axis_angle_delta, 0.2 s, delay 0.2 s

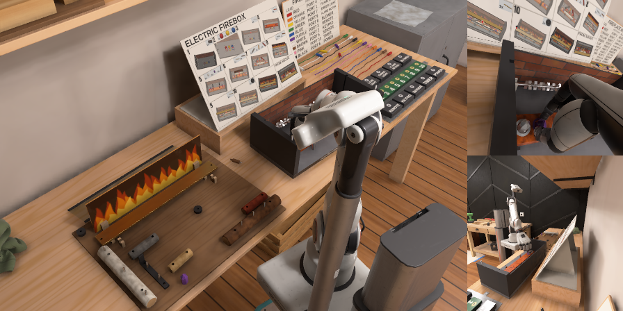R 526 -234 72, 5 13 -99, 91 -42 -1, 4, tips 22 48 176, 23 84 178, 9 64 89, -15 61 79, -31 60 72. Base. Camera -438 666 1199, 61 -40 -68, -54 -84 0

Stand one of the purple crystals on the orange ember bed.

position: 0.0 0.0 -0.3; gripper: 0.0; thumb: 0.1 1.0 -0.3; index: 0.1 -1.0 -0.3; middle: 0.0 -0.1 0.0; ring: 0.0 0.0 0.0; little: 0.1 0.0 0.0
base: 0.0 0.0 0.0
